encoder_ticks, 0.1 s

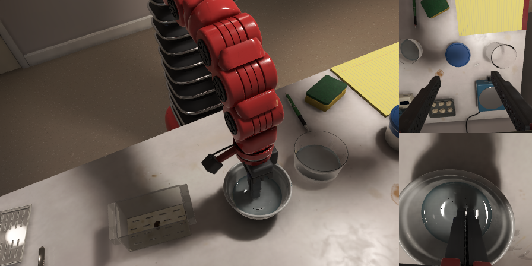R joints 14 24 -8 1 -4 -25 -83, 695 -188 19, 3 1 -100, -99 10 -3, 2. L joints 32 37 -17 2 12 -38 5, 700 223 350, 0 0 -100, 0 100 0, 80. Torso joints 718. Camera 989 -363 619, -63 17 -76, 38 92 -11
2207,2324,1962,2056,2006,1766,1106,2,2410,2464,1853,2067,2182,1621,2109,80,718

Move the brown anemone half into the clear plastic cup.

2272,2326,1919,2057,1983,1761,1127,8,2412,2463,1852,2068,2182,1620,2110,80,718
